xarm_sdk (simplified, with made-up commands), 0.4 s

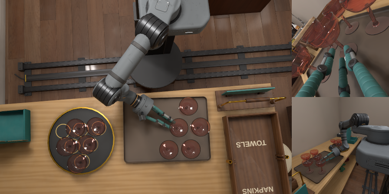R 532 9 902, 54 77 -34, 82 -57 -1, 27. Base. Camera 617 -128 2253, -17 2 -99, 8 100 1
arm.set_servo_cartesian([531.9, 9.4, 902.1, -179.1, -70.4, 54.3])
arm.set_gripper_position(177)
base.move(0.0, 0.0, 0.0)

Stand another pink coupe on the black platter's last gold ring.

arm.set_servo_cartesian([553.0, 38.9, 893.4, -179.7, -71.1, 54.6])
base.move(0.0, 0.1, 0.0)
